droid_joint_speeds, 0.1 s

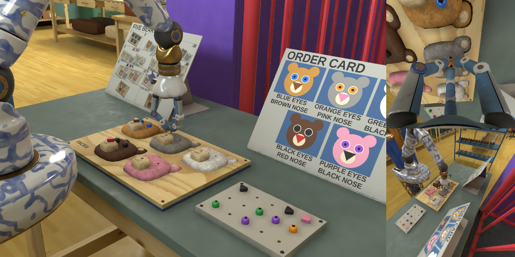R joints -8 34 -11 105 9 41 30, 518 -5 67, 0 -1 -100, 80 -60 1, 10, tips 0 -13 146, 12 7 146, -10 6 146. Torso joints 579. Base. Camera -158 -793 488, 64 66 -38, 72 -69 0

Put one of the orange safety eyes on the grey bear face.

[-0.01, 0.04, 0.01, 0.01, 0.01, -0.06, 0.01, 1.00, 0.000, -0.010, 0.000, 0.013, 0.002, 0.003, -0.019, 0.003, 0.000, 0.000, 0.000, 0.000, 0.00]
